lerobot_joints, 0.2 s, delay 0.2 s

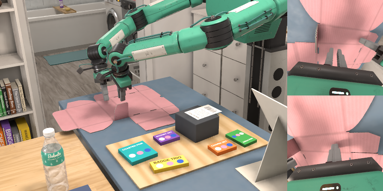R joints 70 19 -83 59 -92 69 -144, 726 -77 24, 0 31 -95, 1 -95 -31, 0. L joints 83 19 -100 64 106 -67 41, 703 60 78, -8 -29 -95, 2 -96 29, 12. Torso joints 683. Base. Camera 1187 1378 676, -37 -84 -39, -90 42 -5
{"right_j1.pos": 69.9, "right_j2.pos": 19.4, "right_j3.pos": -83.1, "right_j4.pos": 59.4, "right_j5.pos": -91.6, "right_j6.pos": 69.0, "right_j7.pos": -144.1, "right_grip.pos": 0, "left_j1.pos": 83.0, "left_j2.pos": 19.2, "left_j3.pos": -100.5, "left_j4.pos": 64.3, "left_j5.pos": 105.8, "left_j6.pos": -67.4, "left_j7.pos": 40.9, "left_grip.pos": 11, "t1.pos": 682.6, "forward.pos": 0.0, "left.pos": 0.0, "turn_left.pos": 0.0}

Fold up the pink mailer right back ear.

{"right_j1.pos": 74.0, "right_j2.pos": 24.4, "right_j3.pos": -87.4, "right_j4.pos": 63.5, "right_j5.pos": -95.9, "right_j6.pos": 75.3, "right_j7.pos": -141.7, "right_grip.pos": 0, "left_j1.pos": 80.7, "left_j2.pos": 5.7, "left_j3.pos": -103.6, "left_j4.pos": 46.1, "left_j5.pos": 110.8, "left_j6.pos": -89.8, "left_j7.pos": 39.2, "left_grip.pos": 53, "t1.pos": 682.8, "forward.pos": 0.0, "left.pos": 0.0, "turn_left.pos": 0.0}
